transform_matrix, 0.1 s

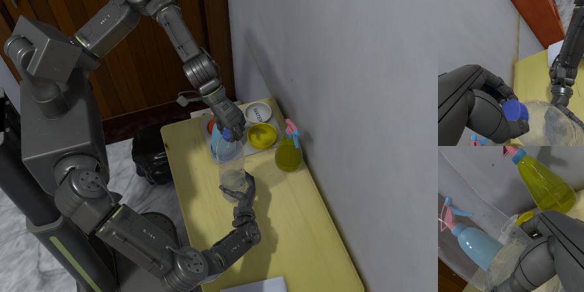R 465 -72 800, -38 92 -5, 92 38 -4, 76, tips 13 -9 103, 17 81 107, 3 78 107, -11 78 103, -23 89 85. L 461 -77 1044, 0 1 -100, -49 87 0, 26, tips 14 -20 105, 17 -57 105, 3 -58 106, -10 -49 101, -23 -52 92. Base. Camera 316 -849 2083, 9 58 -81, 96 -26 -8
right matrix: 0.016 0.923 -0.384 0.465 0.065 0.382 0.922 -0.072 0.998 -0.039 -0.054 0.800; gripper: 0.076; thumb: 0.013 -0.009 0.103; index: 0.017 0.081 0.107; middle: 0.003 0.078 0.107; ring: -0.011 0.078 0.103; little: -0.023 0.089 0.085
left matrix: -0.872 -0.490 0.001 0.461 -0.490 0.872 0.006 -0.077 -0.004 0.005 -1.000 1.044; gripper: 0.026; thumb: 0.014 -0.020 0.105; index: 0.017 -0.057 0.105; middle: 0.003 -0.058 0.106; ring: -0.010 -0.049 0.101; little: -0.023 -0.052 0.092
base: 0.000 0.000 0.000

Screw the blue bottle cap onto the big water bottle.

right matrix: 0.010 0.923 -0.385 0.465 0.063 0.383 0.921 -0.072 0.998 -0.034 -0.054 0.801; gripper: 0.060; thumb: 0.011 0.007 0.105; index: 0.018 0.066 0.108; middle: 0.004 0.070 0.105; ring: -0.010 0.074 0.104
left matrix: -0.979 -0.205 -0.002 0.460 -0.205 0.979 -0.002 -0.077 0.002 -0.001 -1.000 1.044; gripper: 0.011; thumb: 0.015 -0.051 0.092; index: 0.017 -0.039 0.100; middle: 0.004 -0.046 0.102; ring: -0.010 -0.047 0.100
